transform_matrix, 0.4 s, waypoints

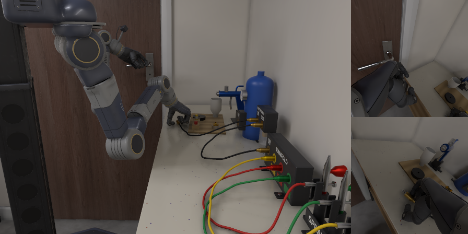R 473 52 797, -1 23 -97, 100 7 0, 16, tips 17 25 106, 17 69 107, 6 43 74, -10 40 66, -21 40 59. L 413 291 1022, 52 -48 -71, -68 -73 0, 17, tips 17 -24 106, 17 -69 108, 7 -43 74, -10 -40 67, -21 -39 60. Base. Camera 9 -975 1179, 39 87 -29, 91 -40 0
right matrix: -0.070 0.997 -0.015 0.473 0.969 0.071 0.234 0.052 0.235 0.002 -0.972 0.797; gripper: 0.016; thumb: 0.017 0.025 0.106; index: 0.017 0.069 0.107; middle: 0.006 0.043 0.074; ring: -0.010 0.040 0.066; little: -0.021 0.040 0.059
left matrix: 0.516 -0.682 0.517 0.413 -0.482 -0.731 -0.483 0.291 0.708 0.000 -0.707 1.022; gripper: 0.017; thumb: 0.017 -0.024 0.106; index: 0.017 -0.069 0.108; middle: 0.007 -0.043 0.074; ring: -0.010 -0.040 0.067; little: -0.021 -0.039 0.060
base: 0.000 0.000 0.000

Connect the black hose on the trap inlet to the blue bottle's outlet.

right matrix: -0.069 0.998 -0.014 0.473 0.969 0.071 0.236 0.052 0.236 0.003 -0.972 0.794; gripper: 0.011; thumb: 0.017 0.029 0.106; index: 0.017 0.064 0.108; middle: 0.006 0.044 0.074; little: -0.022 0.040 0.059
left matrix: 0.517 -0.682 0.517 0.413 -0.483 -0.731 -0.482 0.291 0.707 0.000 -0.707 1.022; middle: 0.007 -0.043 0.075
